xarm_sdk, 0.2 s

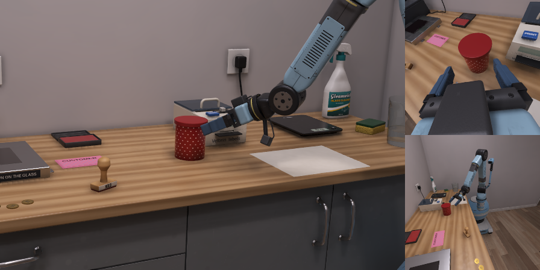R 548 -472 104, 52 -71 -47, -81 -59 -1, 94. Camera 1418 1058 548, -46 -85 -26, -88 47 4
arm.set_servo_cartesian([548.4, -472.2, 104.0, -178.8, -61.9, -55.1])
arm.set_gripper_position(850)

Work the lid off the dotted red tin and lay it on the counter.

arm.set_servo_cartesian([547.1, -477.1, 100.5, -180.0, -62.8, -54.5])
